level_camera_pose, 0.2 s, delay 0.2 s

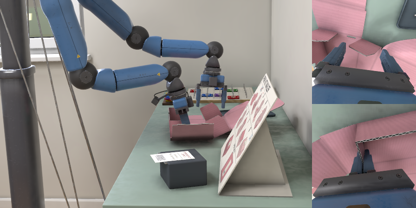R 100 473 1837, 24 97 0, 1 0 100, 7. L 209 434 2071, -10 99 -14, 100 10 0, 93. Base. Camera 517, -1 20 98, 100 4 0
R525618709524597500501500600007 L552609768490599486600510500093 B500500500

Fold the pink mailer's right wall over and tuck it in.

R524620709524597500501500600006 L547607767494599489600506499093
